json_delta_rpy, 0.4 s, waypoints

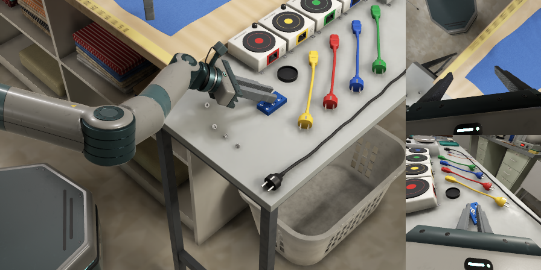R 824 -162 31, 84 11 -53, 13 -99 0, 18. L 550 162 129, 0 0 -100, 0 100 0, 128. Camera 546 -1374 1235, 6 67 -74, 99 -13 -4

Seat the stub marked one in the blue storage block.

{"right": {"position": {"x": -15.5, "y": -14.0, "z": 20.5}, "rotation": {"roll": -0.9, "pitch": 8.0, "yaw": -3.9}}, "left": {"position": {"x": 0.1, "y": -0.1, "z": -0.1}}}
